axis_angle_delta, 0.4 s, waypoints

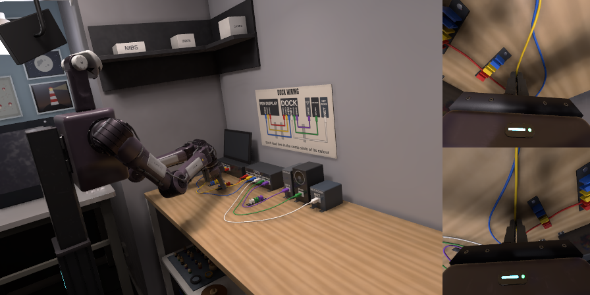R 607 9 28, 28 -12 -95, 57 82 7, 3. L 626 199 22, 11 9 -99, -63 78 0, 2. Base. Camera -169 -1217 554, 53 82 -22, 81 -57 -15

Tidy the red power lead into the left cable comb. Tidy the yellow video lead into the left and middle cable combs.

right position: 0.1 -0.7 2.0; rotation: 0.07 0.27 -0.96 4.3; gripper: 0.0
left position: 0.5 1.5 3.0; rotation: 0.46 -0.88 0.16 0.2; gripper: 0.0
base: 0.0 0.0 0.0
